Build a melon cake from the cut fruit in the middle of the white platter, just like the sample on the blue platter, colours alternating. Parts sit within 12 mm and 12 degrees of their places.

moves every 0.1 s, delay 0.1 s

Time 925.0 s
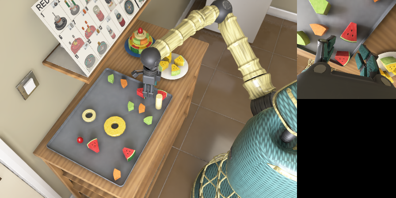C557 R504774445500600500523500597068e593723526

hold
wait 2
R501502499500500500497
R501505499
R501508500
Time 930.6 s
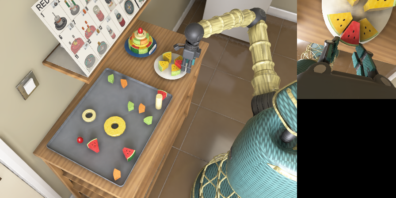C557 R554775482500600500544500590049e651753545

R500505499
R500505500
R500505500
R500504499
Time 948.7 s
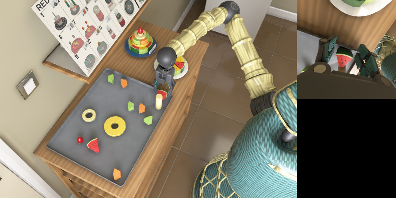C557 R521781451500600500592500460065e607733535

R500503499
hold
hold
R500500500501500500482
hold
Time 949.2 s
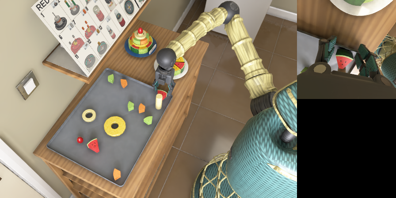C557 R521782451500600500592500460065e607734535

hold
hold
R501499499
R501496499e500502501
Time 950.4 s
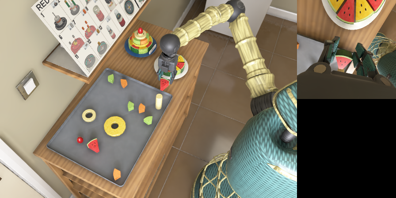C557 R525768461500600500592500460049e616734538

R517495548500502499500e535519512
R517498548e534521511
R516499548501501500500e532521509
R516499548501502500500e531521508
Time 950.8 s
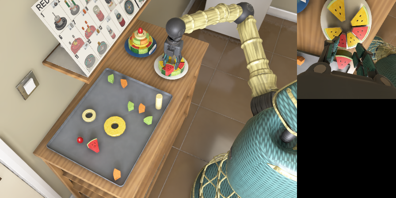C557 R533765482500600500591500458049e631742543

R516499547e528520506
R515500542
R513502537501501500500
R510504530
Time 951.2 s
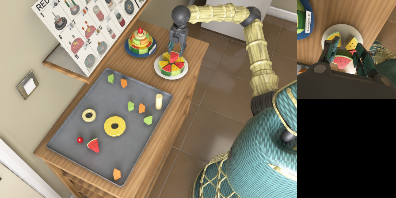C557 R540765502500600500590500456049e644751545

R507505522
R504506513
R502505505
R501503501
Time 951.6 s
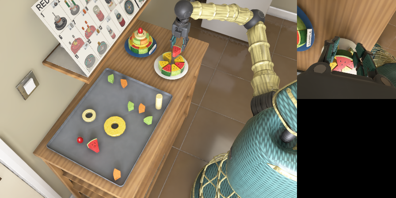C557 R544767513500600500590500456049e650756546

hold
R500500499500501500500
hold
hold
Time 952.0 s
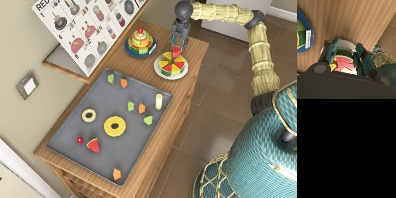C557 R544768513500600501589500455049e651756546

hold
R499501500500501500500
R498505501
R498508501500501500500
R500510500
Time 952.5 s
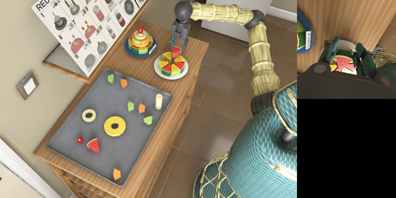C557 R544770513500600501589500454049e651757546

R501511499
R500512499
R500512499
R500511499
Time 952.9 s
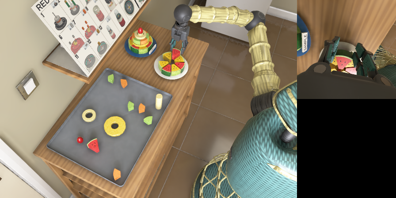C557 R544775514500600501588500453049e652758546

R500509499
R500507499
R500505499
R500503500
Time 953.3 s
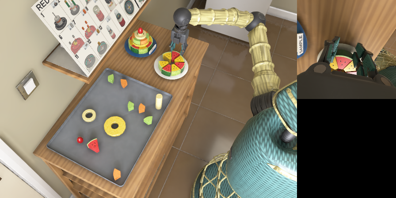C557 R544779513500600501588500453049e653760546

hold
hold
hold
R500499499500500499523
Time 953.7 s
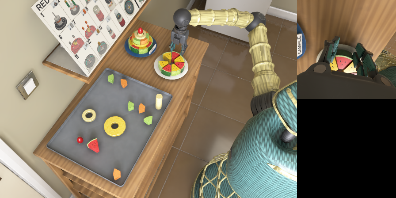C557 R544780514500600501588500453049e654760546

hold
R500500499
hold
R500497499
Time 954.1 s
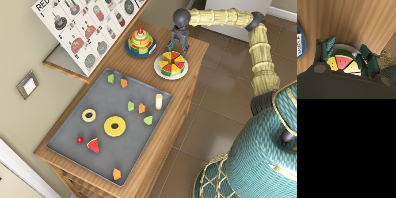C557 R544780514501600500588500453072e653760546

R500493499
R500486498
R499478497
R495475493500499500500
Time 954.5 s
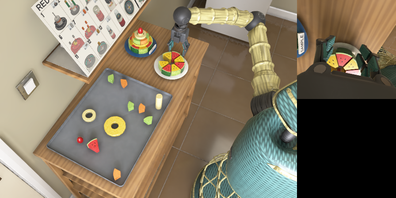C557 R544776513501600500588500453072e652759546

R490476485
R483481476500498500500e475482497
R476487467500497500500e468480496
R471494460500496500500e464478494
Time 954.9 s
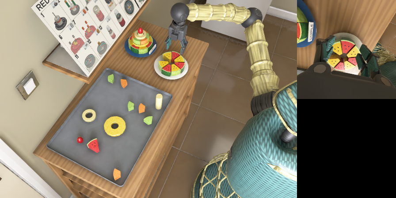C557 R538767506501600500590500456072e645752545

R469498457500495500500e462477492
R469501456500493500500e460478490
R469502456499493500500e460478488
R469502456499492501500e459480486
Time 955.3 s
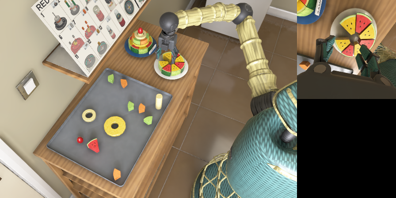C557 R524766488501600500593499464072e628742542

R468501455500491501500e458482485
R468502456500490501500e458483483
R468502456499490500500e458485481
R469502456499488500500e457486479
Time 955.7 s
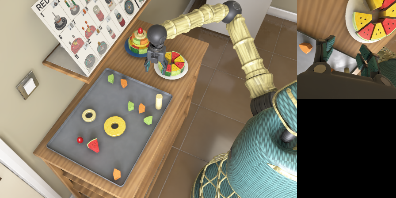C557 R510767469501600500597499477072e610734536

R469502456499487501500e458488478
R469501456500487501500e458489476
R468502456500486501500e457491473
R467502456499485501500e458493472
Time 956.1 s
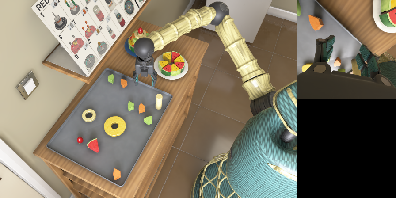C557 R496768450501600500600499496072e590728527

R468502456499484501500e459494470
R468502456500484500500e460494468
R468502456500485500500e461497467
R468502455499486501500e462498466
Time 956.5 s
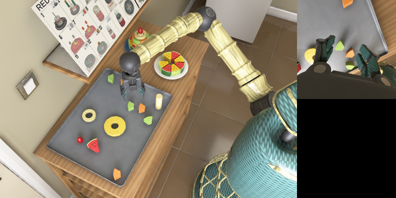C557 R481769431502600500598498519072e572725514

R469502456499487501500e464499465
R469501456500488501500e465500463
R468502456500489501500e467501461
R468502456500490501500e468501459
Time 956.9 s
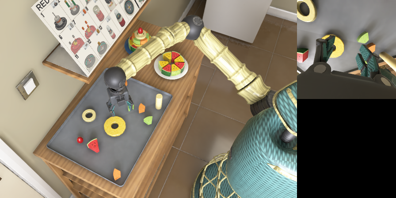C557 R467770412502600500593499537072e555724498

R468502457500491501500e470502458
R468502457499492501500e472502457
R468501456499493501500e473503455
R470502458500494501500e476503455
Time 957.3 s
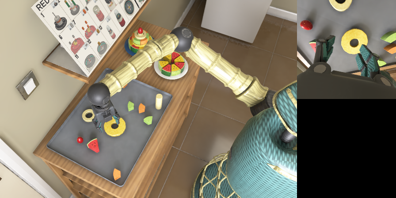C557 R453771393502600500587499549072e540725479

R473503462500494501500e480504458
R477504469500495501500e484505464
R482505476500497502500e488505473
R487507484500498502500
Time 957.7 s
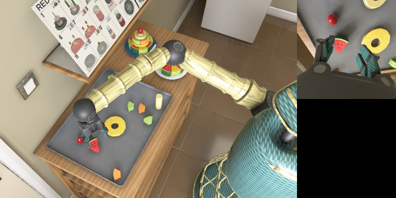C557 R442772378502600500583498556072e531727461

R493507492
R497505497500499501500
hold
R500500500
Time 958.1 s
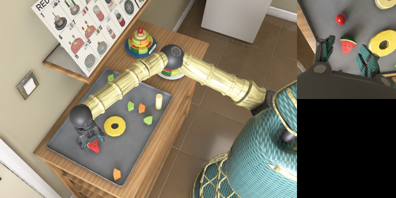C557 R439775375501600500582499558072e528728455

hold
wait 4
R500500501
hold
hold
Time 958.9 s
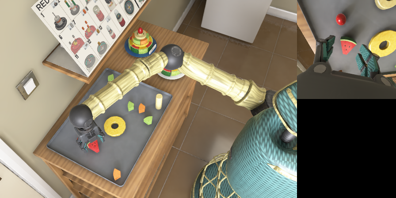C557 R439775375500600500582500558072e528728456

hold
R501500500
R502501500
R502502500500499500500
R502502499
R502503499
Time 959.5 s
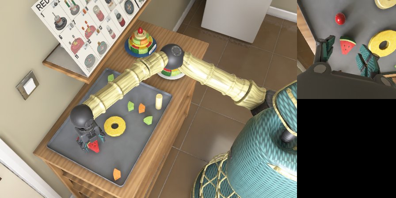C557 R440775375500600500581500558072e528728456

R501504500
R500504500
R500505499
R500505499
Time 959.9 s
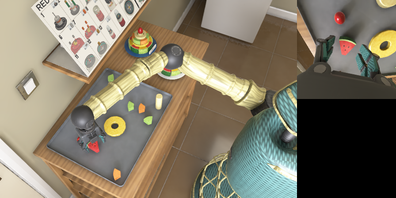C557 R440777375500600500581500558072e528729457

R500505500
R500505500
R501505500
R501505500
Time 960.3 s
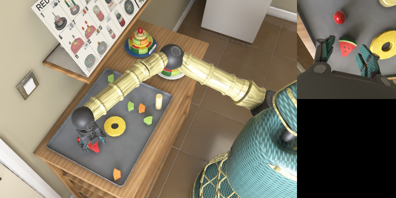C557 R440779375500600500581500558072e528730457

R500504500
R500504500e498506501
R500505499
R500506500
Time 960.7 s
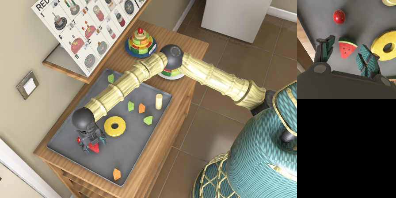C557 R440781375500600500581500558072e528731458

R500505500
R501503500
hold
hold
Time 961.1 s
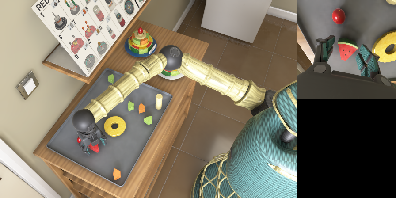C557 R440784375500600500581500558072e527732458

R500500499
hold
hold
R500499500500499500475
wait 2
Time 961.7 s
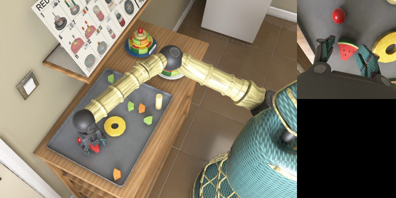C557 R440784375500600500581500559068e527732458

hold
hold
R500497500
R500492500
